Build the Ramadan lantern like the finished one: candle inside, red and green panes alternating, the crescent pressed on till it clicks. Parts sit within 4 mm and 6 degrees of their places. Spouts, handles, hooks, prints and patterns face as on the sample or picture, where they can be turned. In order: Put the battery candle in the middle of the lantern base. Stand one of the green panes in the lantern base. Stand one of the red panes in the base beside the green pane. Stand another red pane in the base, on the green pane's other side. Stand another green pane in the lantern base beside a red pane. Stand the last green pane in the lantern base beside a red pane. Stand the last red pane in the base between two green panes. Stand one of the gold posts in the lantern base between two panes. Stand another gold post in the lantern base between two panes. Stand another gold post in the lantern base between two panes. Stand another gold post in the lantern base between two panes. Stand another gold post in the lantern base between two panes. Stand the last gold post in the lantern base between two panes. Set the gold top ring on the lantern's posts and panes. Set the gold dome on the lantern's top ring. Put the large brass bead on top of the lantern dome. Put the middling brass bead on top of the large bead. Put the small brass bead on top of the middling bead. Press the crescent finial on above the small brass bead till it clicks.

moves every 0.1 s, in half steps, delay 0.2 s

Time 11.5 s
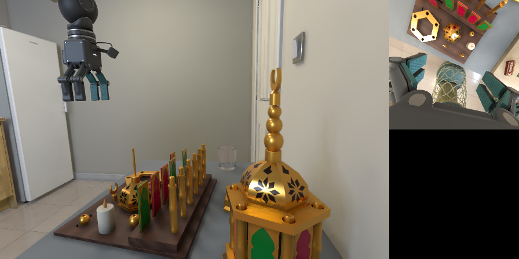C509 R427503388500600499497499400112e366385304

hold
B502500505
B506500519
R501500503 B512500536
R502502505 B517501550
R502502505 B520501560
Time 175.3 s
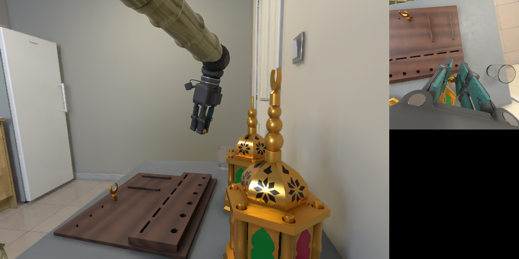C509 R505525423477595520567500575019e451447314

R567430449500526500500
R564432450500530500500
R561436453498534499500
R554444460498534499500
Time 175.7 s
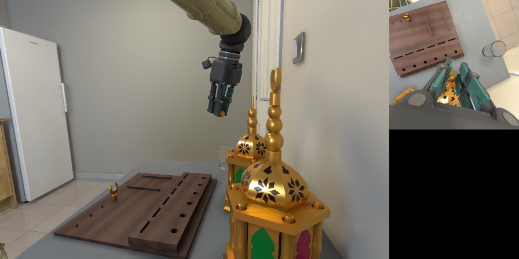C509 R520509412482595524581501559019e450443310

R549454464500530500500
R547460463501520498500
R546462465e501506503
R535476472498502499500
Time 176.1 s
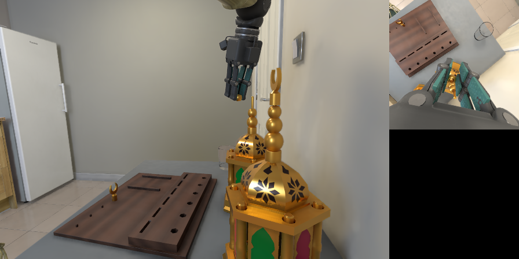C509 R531498403487595527591501541019e448439309

R523494483498502499500
R511500493
R503500499
hold
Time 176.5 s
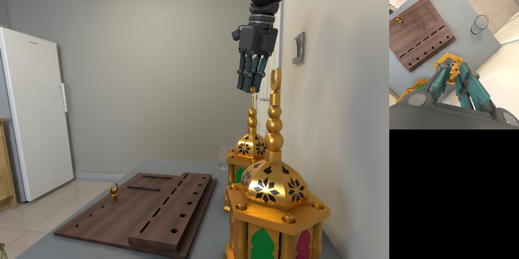C509 R537495399488596527592501539019e449441310

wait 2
R499504502
R499510502
R499516502
R498520499
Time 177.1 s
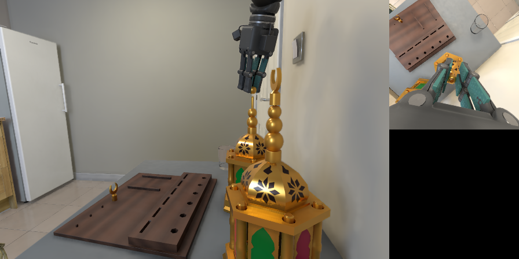C509 R537496399488596527592500539019e449442310

R498528499
R500534500
R500532500
R500524500
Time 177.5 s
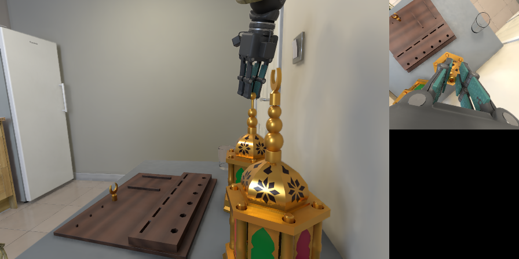C509 R537501399488596527592500539019e450443309

R498512499
hold
hold
hold
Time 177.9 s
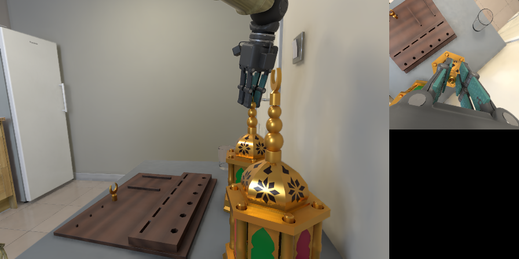C509 R537506399488596527592500539019e450444308

R499500502500500500511
hold
hold
hold
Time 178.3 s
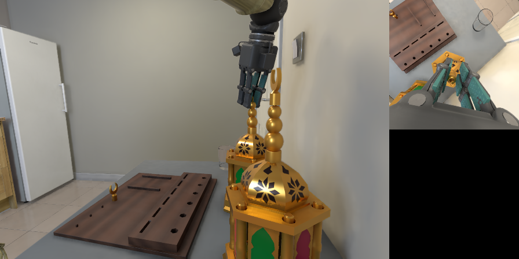C509 R537506399488596527592500539030e450444308

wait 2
R500478500
R496452501500502500500
R480430502498506499500e485468495
R461424503496510501500e477456486
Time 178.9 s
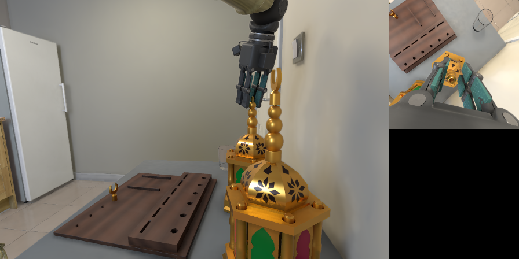C509 R537503399488596527592500539030e449442309

R435452503494514500500e469446468
R414490504494516500496e465446454
R405524505491520501500e465452454
R406542503489524500500e468456463
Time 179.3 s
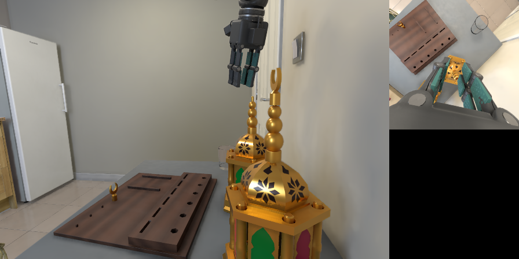C509 R527491399491597524595501531030e443431302

R407554506489522500500e471464473
R409558506493518502500
R412560503493516502500
R412560503493514502500
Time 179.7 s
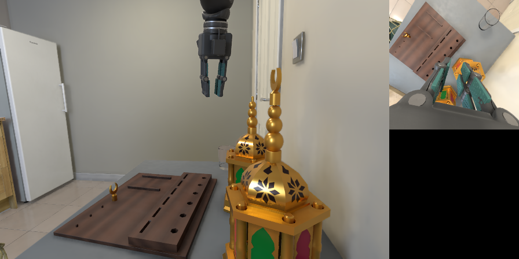C509 R506501400495598518599502515026e436423295

R409560506493514502500
R409558506494514500500e482476502
R409558504494514500500
R410560502493514502500
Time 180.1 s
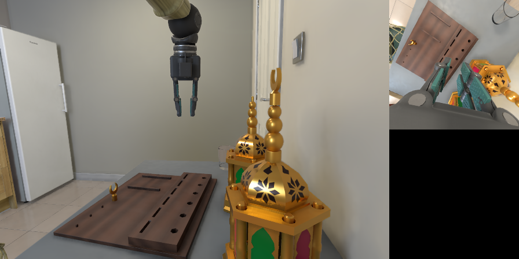C509 R486514401497599514600503503026e431416295

R411560505493514502500
R411560507493516502500e484474535
R411560505494516500500e483474543
R412560503492518499500e481470555
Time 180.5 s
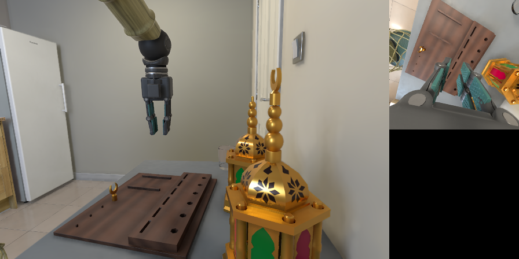C509 R466528402498600509600502492026e427410301

R414562504489522500500e478470575
R418564505489524500500e477472589
R422568505493518502500e483482585
R427572504497508501500e492496578
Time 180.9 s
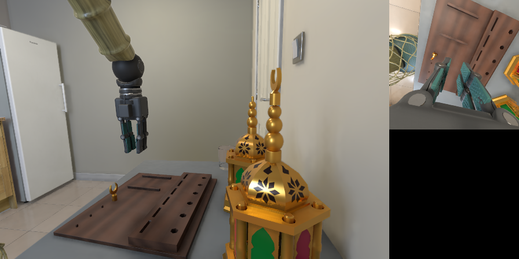C509 R447542403500600503597501476026e422403317

R442570501e499506570
R459562503498502499500e504510563
R477546500e504512548
R489532500499502502500e504510531
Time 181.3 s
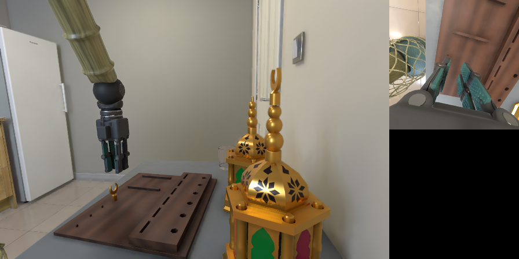C509 R433557403500600500595500470026e421404334

R497516501e504506514
Re503502503
hold
hold
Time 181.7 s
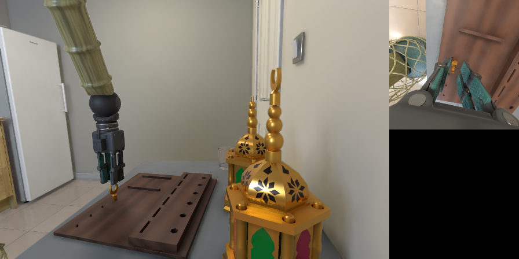C509 R431563403499600499595500469026e422405338

R500506500
R500514500
R500522500
R500526500
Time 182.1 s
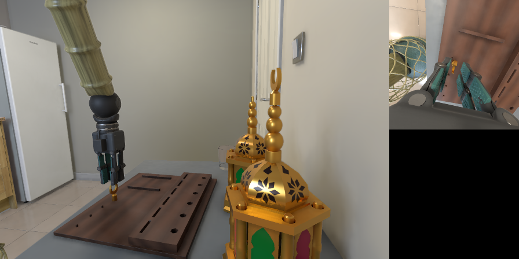C509 R431564403499600500595500469026e422406339

R500530500
R500530500
R498526499e505512521
R500518500e503510516
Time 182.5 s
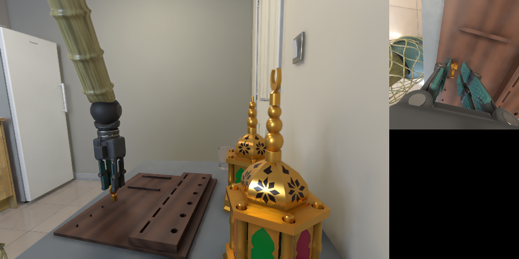C509 R431570403499600499595501469026e424409345

R500510500e501504509
Re501500504
hold
R498500499500500500474
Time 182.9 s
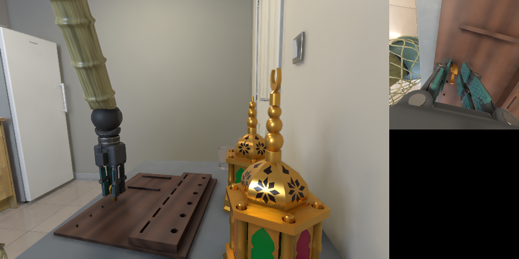C509 R431574403499600499595500469026e424410347

hold
hold
hold
hold
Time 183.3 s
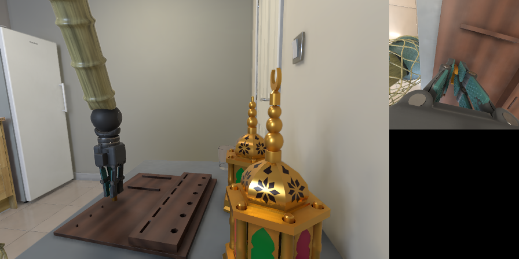C509 R431574403499600499595500469005e424410347

hold
R502478501
R504456499e493482459
R520436498e496480433
R539424497e499482417
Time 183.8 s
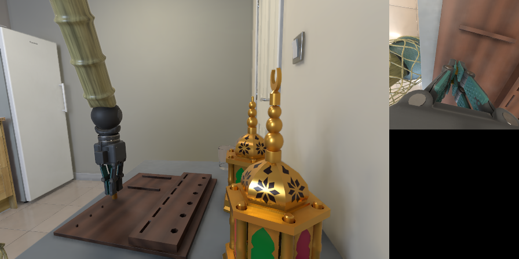C509 R431569403499600499595500469005e423408343

R559422495500498500500e505490413
R572426495e509498420
R576432495500496500500e509506431
R580438494500494500500e510508442
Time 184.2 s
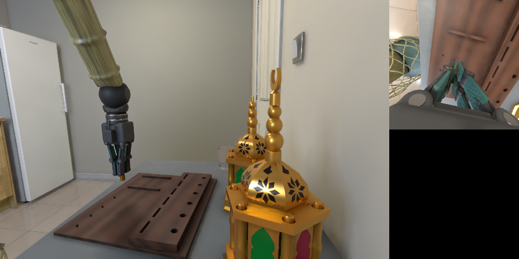C509 R443552402500600500595500470005e424405325

R582440495e510512453
R584442496498496499500e509512461
R587442494e509514467
R587442494501498498500
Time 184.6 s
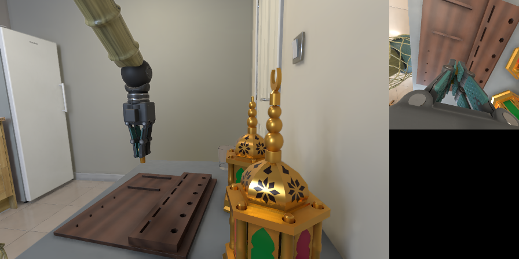C509 R461539401499600499596501473005e426408313

R585442494501498498500
R585442494500496500500
R584444496500496500500
R587444494e516516497
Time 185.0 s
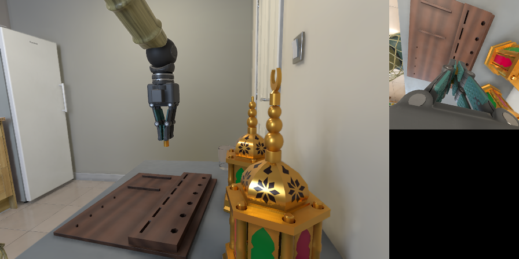C509 R480526400499600500597501475005e428411308

R585444494499498497500e516516502
R584442496499496497500e514516507
R584444496
R586444496501496498500
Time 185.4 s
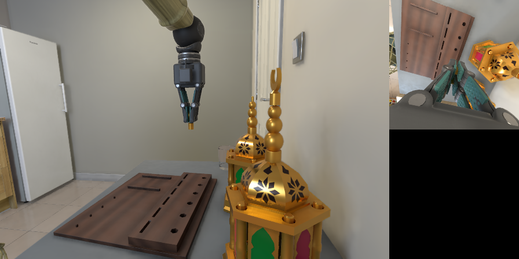C509 R499513398499600499597501477005e432415308

R587442494501496498500
R585444494500496500500
R584446496498496499500e523530531
R582452495499496497500
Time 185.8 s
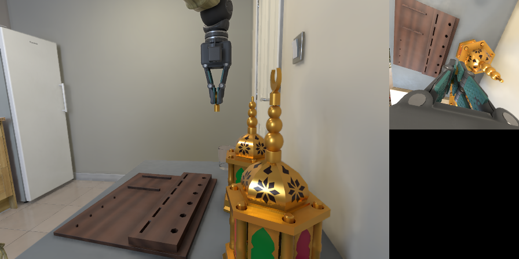C509 R519501397499600500598501480005e436419313

R574462494
R561470496
R542486500
R527500501
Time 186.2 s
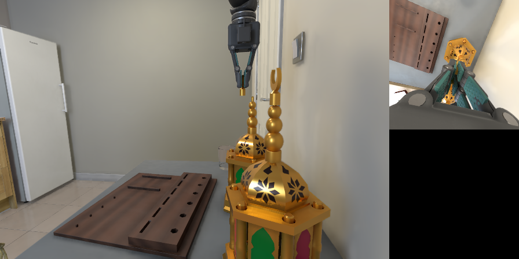C509 R535492395499600499598501482005e441426322

R513504500
hold
hold
R497498501500498500500
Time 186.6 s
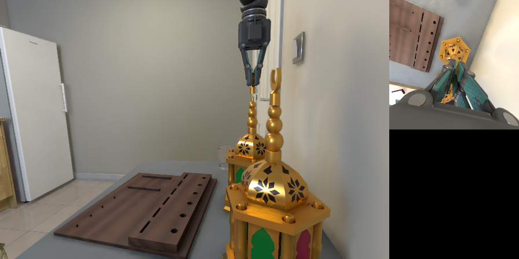C509 R539492395499600499598500482005e442429324

hold
hold
R500506500
R498510499
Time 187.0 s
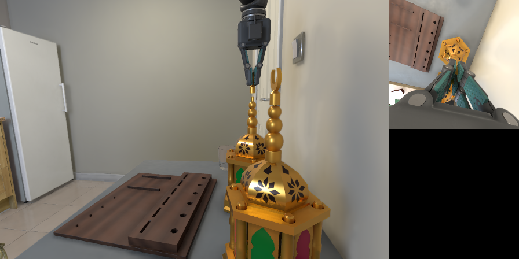C509 R539492395499600499598500483005e442429324

R498514499
R500514500
R500514500
R499514502
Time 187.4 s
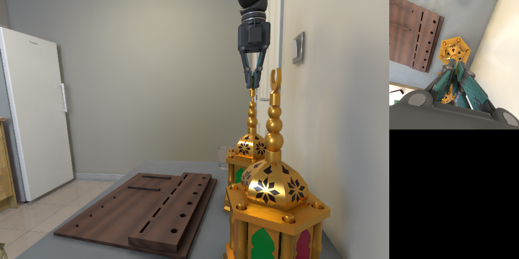C509 R539495395499600499598500483005e443429324

hold
hold
hold
R498508499
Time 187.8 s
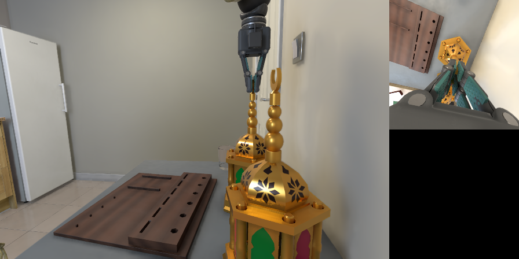C509 R539497395499600499598500483005e443430324

R500516500
R500520500
R500528500
R500536500
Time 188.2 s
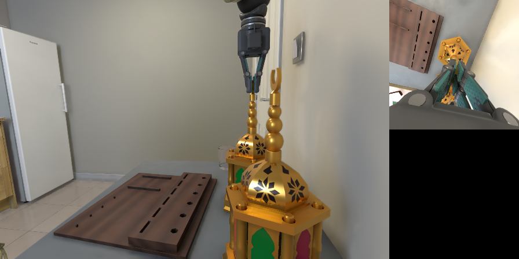C509 R539497395500600500598500483005e443430323

R502542501
R502542501
hold
hold
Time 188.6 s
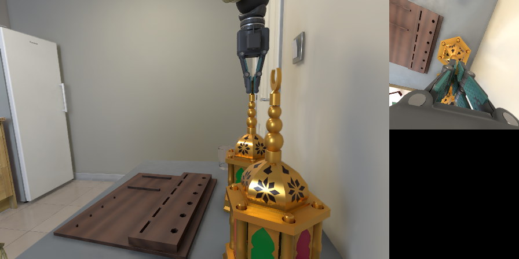C509 R538497395501600500598499483005e443430323

R502534501
R502524501e506512496
R502516501
R502506501
R500498500
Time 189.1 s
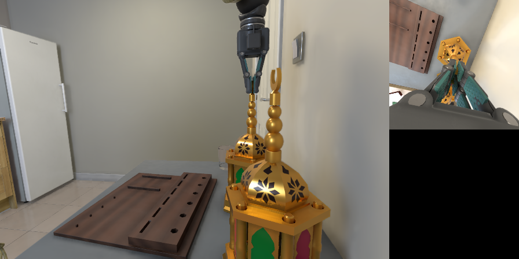C509 R539497395500600499598500483005e443430323

R500492500
R500490500
hold
hold
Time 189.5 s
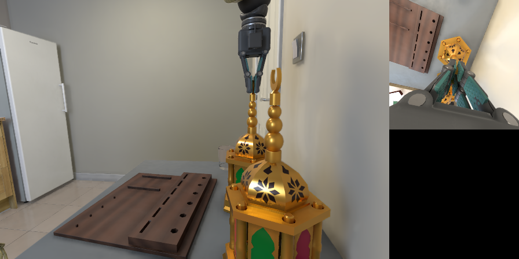C509 R539497395499600499598501483005e443430323

hold
R497502501
R497506501
hold
hold
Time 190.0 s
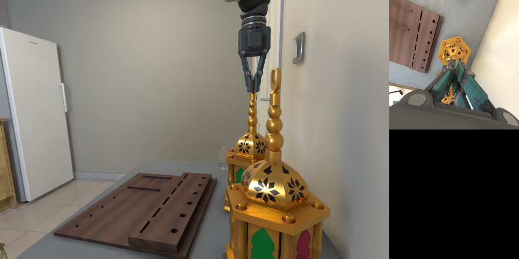C509 R539497395499600499598500483005e443430323

R500500500500502500513
hold
R500500500500500500500
hold
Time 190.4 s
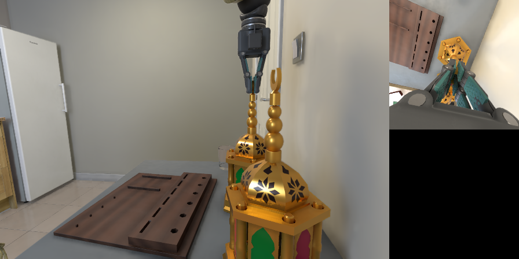C509 R539497395500600499598500482019e443430323

hold
hold
R497480501500500500515
R496456501
R489430502
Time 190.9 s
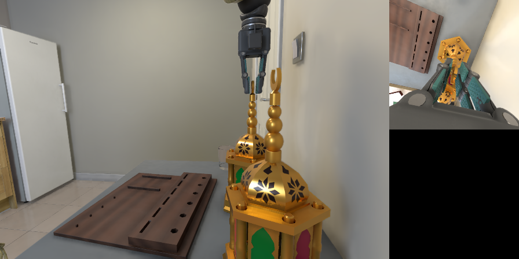C509 R539496395499600499598500482019e443430324

R475418504500500500538
R445430506e470454477
R416452509e460444456
R404472509e456442451
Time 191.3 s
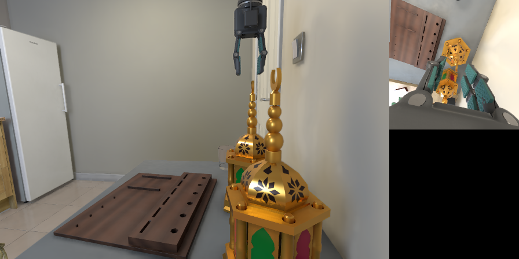C509 R532481396500600499598500482069e438422322

R401486510e457446453
R411494511e462458463
R427496508e469468472
R447498505e479480480
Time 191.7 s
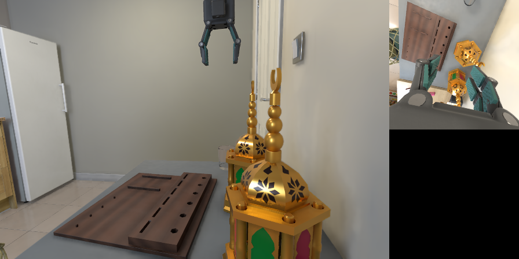C509 R512477398500600499598499482070e428410312

R467500503
R484500503
R495500502
hold
